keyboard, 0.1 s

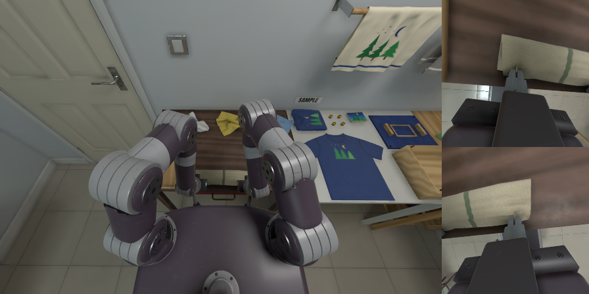R 109 811 298, -12 91 39, 99 13 0, 2. L -97 812 307, 13 91 39, 99 -13 -4, 2. Base. Head 0 57. Camera 1616, 0 84 54, 100 0 0

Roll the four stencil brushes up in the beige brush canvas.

R> x2
